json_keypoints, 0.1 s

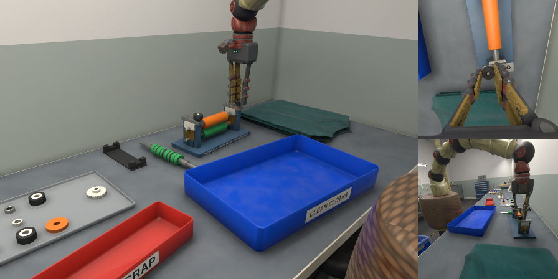R 793 -267 133, 0 0 -100, 100 7 0, 25. Base. Camera 28 470 434, 72 -58 -39, -62 -79 2
{"arm": {"points": [793.1, -266.4, 253.1, 770.6, -268.1, 133.1, 815.7, -265.0, 133.1]}, "base": [0.0, 0.0, 0.000]}

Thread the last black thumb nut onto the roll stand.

{"arm": {"points": [793.6, -265.8, 251.1, 777.5, -257.1, 131.2, 809.4, -274.5, 131.1]}, "base": [0.2, 0.1, 0.000]}
